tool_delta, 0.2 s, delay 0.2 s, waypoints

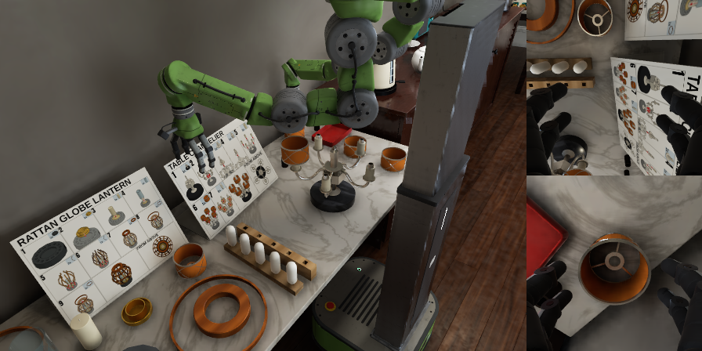R 81 831 1573, 1 100 -1, -100 1 -8, 101, tips 19 -59 147, 18 58 147, -18 58 147, -18 -58 147. L -255 596 929, 0 100 0, -73 0 69, 100, tips 18 58 147, 18 -58 147, -18 -58 147, -18 58 147. Base. Camera 923, -5 58 81, 100 8 0

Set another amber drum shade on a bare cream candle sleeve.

R495502504499500500501t500500500i500500500m500500500r500500500 L500500500500500500501t500500500i500500500m500500500r500500500 B500500500
